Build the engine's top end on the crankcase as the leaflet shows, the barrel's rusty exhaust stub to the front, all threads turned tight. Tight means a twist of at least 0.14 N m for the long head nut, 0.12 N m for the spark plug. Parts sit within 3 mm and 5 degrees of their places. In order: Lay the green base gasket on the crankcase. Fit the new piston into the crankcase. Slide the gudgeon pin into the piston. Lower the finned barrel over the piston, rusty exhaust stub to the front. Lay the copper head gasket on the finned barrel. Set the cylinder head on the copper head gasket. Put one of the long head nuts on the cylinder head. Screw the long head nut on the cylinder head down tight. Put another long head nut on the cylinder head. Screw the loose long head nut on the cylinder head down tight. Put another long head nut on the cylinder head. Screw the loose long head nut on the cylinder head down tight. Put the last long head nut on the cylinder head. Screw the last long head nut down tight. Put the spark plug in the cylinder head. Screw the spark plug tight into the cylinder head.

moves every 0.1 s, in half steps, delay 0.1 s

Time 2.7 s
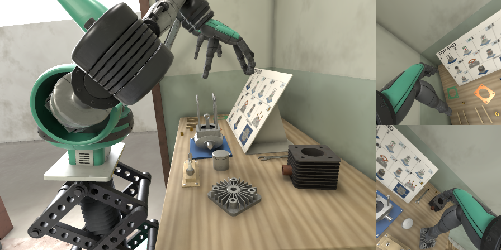C518 R525515400500600500599500511096t515488623i521606624m504606625r487607622l472604602e481501322 L525504523500600500401500488096t515512623i521394624m504394625r487393622l472396602e453519549

hold
R500502500 L498496501
Re497494497 L498486499e510500493
R500502500e492486494 L498476499e516494489
Re488476493 L498468499e511484488
Re488478493 L496466501500500500500e509480487
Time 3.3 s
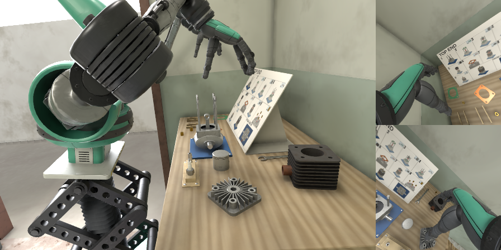C518 R526516400500600500599500511096t515488623i521606624m504606625r487607622l472604602e479499321 L524501523500600500401500488096t515512623i521394624m504394625r487393622l472396602e456518547

Re487472491 L498462501e509474487
Re488474493 L500468500e507476488
R500500500e490478495 L502474499e507480488
Re493482496 L504478501e505484490
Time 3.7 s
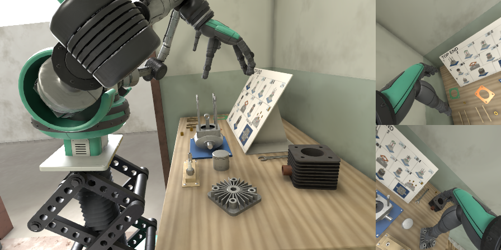C518 R525515400499600500599501511096t515488623i521606624m504606625r487607622l472604602e477493320 L524493523500600499401500488096t515512623i521394624m504394625r487393622l472396602e457512544

R500498500 L504488501e501490496
L502498499e501498498
hold
hold
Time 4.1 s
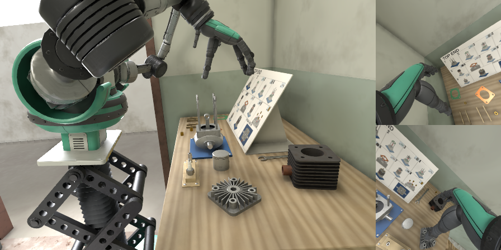C518 R525515400499600500599501511096t515488623i521606624m504606625r487607622l472604602e476491320 L525491523500600499401500488096t515512623i521394624m504394625r487393622l472396602e458511543

L500498500
hold
B499499497
B497495486
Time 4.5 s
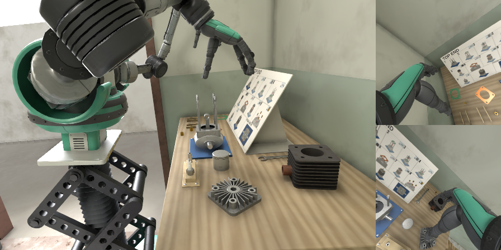C518 R525515400499600500599501511096t515488623i521606624m504606625r487607622l472604602e476491319 L525491523500600499401500488096t515512623i521394624m504394625r487393622l472396602e458511543

B493489469
B489485457
B488484456
B492488468
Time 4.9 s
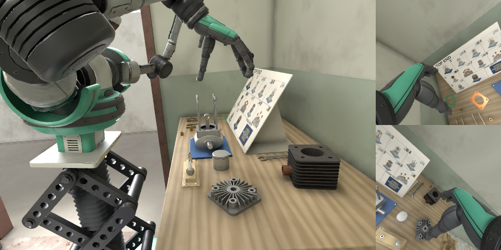C518 R520515385499600500600501501096t515488623i521606624m504606625r487607622l472604602e466491311 L531491507500600499400500498096t515512623i521394624m504394625r487393622l472396602e464511535

hold
hold
hold
hold
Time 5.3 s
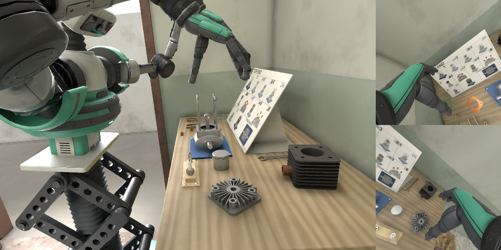C518 R517515379500600500600500498096t515488623i521606624m504606625r487607622l472604602e457491305 L532491500500600500400500501096t515512623i521394624m504394625r487393622l472396602e469511529

hold
hold
hold
hold
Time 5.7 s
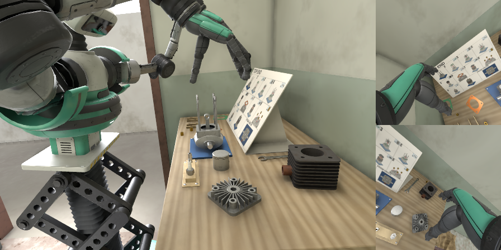C518 R517515378500600500600500497096t515488623i521606624m504606625r487607622l472604602e457491305 L532491499500600500400500502096t515512623i521394624m504394625r487393622l472396602e469511529

R501500504
hold
hold
Lm500503500
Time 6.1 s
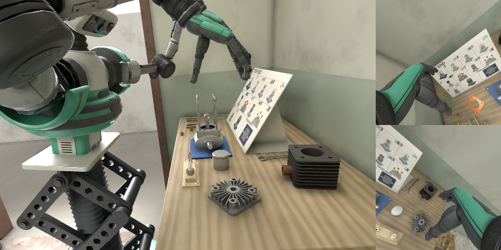C518 R517515379500600500600500498096t515488623i521606624m504606625r487607622l472604602e457491305 L533491500500600500400500501096t515512623i521394624m504394625r487393622l472396602e469511529

Li498500500m500520498r500513502l500503502
Li496500500m500547483r500546492l502524507
Li495500500m502555459r502561468l506556494
Lm502538455r503548450l507560465
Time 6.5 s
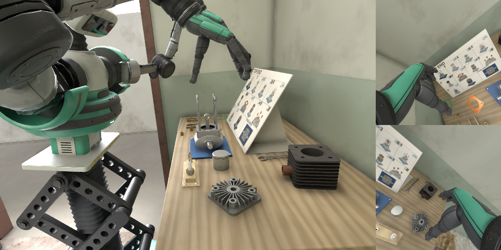C518 R517515379500600500600500498096t515488623i521606624m504606625r487607622l472604602e457491305 L532491500500600500400500501084t515512623i518395624m504431615r487427619l473412609e469511529

Li498500500m502514468r502520455l504536454
Ll501508468
Lr500500492l500499486
L500500500t500499500i500501500r500499498l501499494
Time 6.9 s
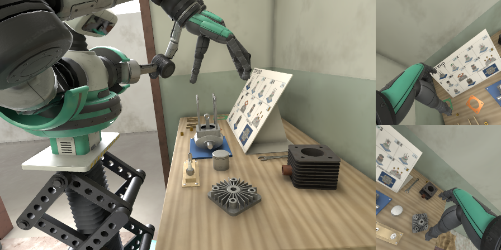C518 R517515378500600500600500498096t515488623i521606624m504606625r487607622l472604602e457491305 L532491500500600500400500501072t515512623i515395624m506456575r490460567l478461564e469511529

R502510512511498501500 L500516508500492500500t500494502i500507502l501500497e485504513
R501526525525496501500 L501540516499480498500t500489501i500512501e458506533
R500536535536496502500 L501560525499472498500t500486500i500515497e440506545
R499538538538496501500 L502570529499468498500t500489498i500512494e439512541
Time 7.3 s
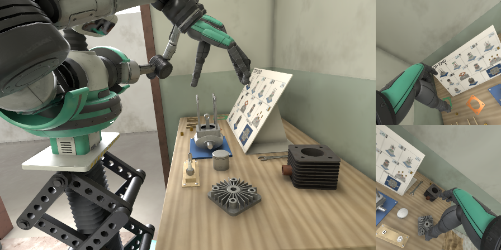C518 R517520384499599515600501500096t515488623i521606624m504606625r487607622l472604602e456495303 L533498503501600500401501489053t515501625i515408625m506456574r490460566l479461560e461512534

R499540538539496503500 L503574532497466497500t500491493i500511487
R500538535539494503500 L505572532497466497500t500489486i501511486
R500540535538494501500 L505574532499466498500t500490485i501510489
R500540535538496501500 L505574530499466498500t501490489i501510495
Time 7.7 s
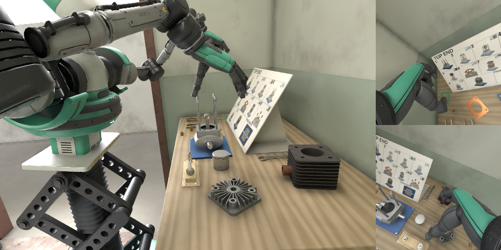C518 R517528393496591541600502504096t515488623i521606624m504606625r487607622l472604602e452502299 L534514510503600499406502465031t516486612i516424609m506456574r490460566l479461560e451516540

R501540537538496501500 L503572530499466498500t501488495i500506499
R501542537539496503500 L503572530499466498500t501490498i500505500
R501542537539496503500 L505572530499466498500t501493499
R501542537538496501500 L505574530499466496500t500499499i501506498m500500499r500500498l500500499
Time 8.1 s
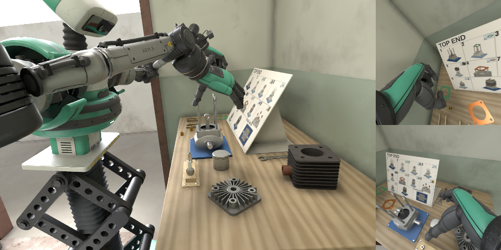C518 R517535400493579562600503507096t515488623i521606624m504606625r487607622l472604602e450508298 L535528515504600499416503446017t517475606i517431608m506456574r490460566l479461560e446517542

R501542539538496501500 L505574530499466496500t500504500i501503500m500501500r500500499l500500499
R501542539538494501500 L503572532499466498500t500499500i500502500m500500501l501500500
R501540537538494501500e505526503 L503572532499464498500t500498500m500500501r500500501l500500501
R500538535534496502500 L505574530499464498500t500491498i501508497m500500498r500500499l500500499
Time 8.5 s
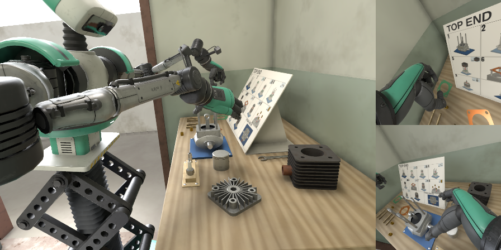C518 R518543409490559580599501512096t515488623i521606624m504606625r487607622l472604602e450514298 L535543522507600500432504427014t517475606i518434607m506457575r490460565l479461559e443519543

R501524523523498501500 L505574530499466498500t500498500i500500501m500500499r500500501l500500501
L505574530499466496500l501500500
R500500500 L503574530499466496500i499496501m500500501r500500501
L502574529499466498500
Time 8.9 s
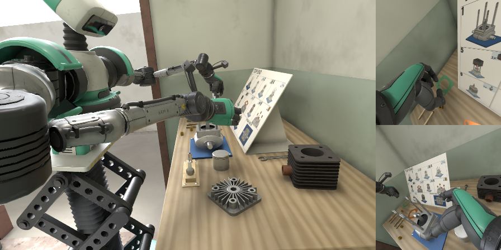C518 R518547414488547587599500514096t515488623i521606624m504606625r487607622l472604602e451518299 L537561530509600501456505410011t517472606i517435608m506457574r490460566l479461560e444525542

R500500500 L505570530499466498500e516522489
L504570528499468498500
L503558524499472498500
L501546518499478498500
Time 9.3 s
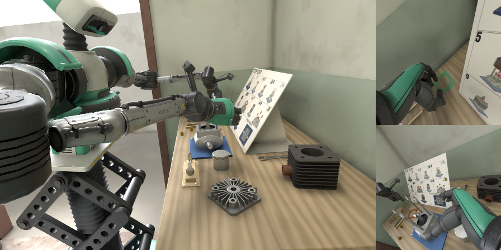C518 R518547414488547587599500513096t515488623i521606624m504606625r487607622l472604602e451518299 L537576535510600502478504403011t517472606i517434607m506457574r490460566l479461560e447530540

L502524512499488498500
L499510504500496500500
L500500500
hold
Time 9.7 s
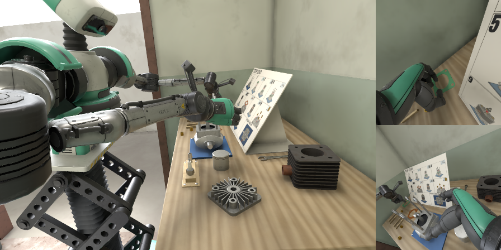C518 R518547414488547587599500513096t515488623i521606624m504606625r487607622l472604602e451518299 L538579537510599503483504402011t517472606i517434607m506457574r490460566l479461560e447531539

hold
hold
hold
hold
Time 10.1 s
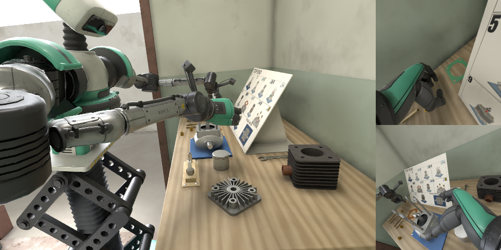C518 R518547414488547587599500513096t515488623i521606624m504606625r487607622l472604602e451518299 L538579537510599503483505402011t517472606i517434607m506457574r490460566l479461560e448531539

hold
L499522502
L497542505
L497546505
